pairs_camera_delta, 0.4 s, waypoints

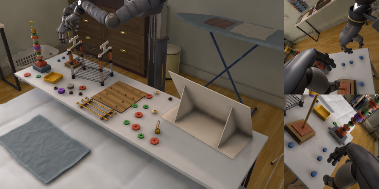R -590 -415 2127, 0 82 57, -40 52 -75, 31, tips 15 24 124, 23 70 125, 6 69 125, -10 40 66, -21 39 60. L -492 -461 1967, -1 83 56, 99 9 -12, 31, tips 15 -24 125, 24 -70 126, 6 -70 125, -10 -40 66, -21 -39 59. Base. Camera 982, 0 -82 -57

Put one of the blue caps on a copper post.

R: position x=+0 y=+0 z=+0 grip=+1 thumb thumb_x=+0 thumb_y=+0 thumb_z=+0 index index_x=+0 index_y=+0 index_z=+0 middle middle_x=+0 middle_y=+0 middle_z=+0 ring ring_x=+0 ring_y=+0 ring_z=+0 little little_x=+0 little_y=-1 little_z=+0 | L: position x=+2 y=+130 z=+101 rotation rx=+0.5 ry=-0.4 rz=-0.3 grip=+1 thumb thumb_x=+0 thumb_y=+1 thumb_z=+0 index index_x=+0 index_y=-1 index_z=+0 middle middle_x=+0 middle_y=+0 middle_z=+0 ring ring_x=+0 ring_y=+0 ring_z=+0 little little_x=+0 little_y=+0 little_z=-1 | base forward=+0 left=+0 turn_left=+0.0
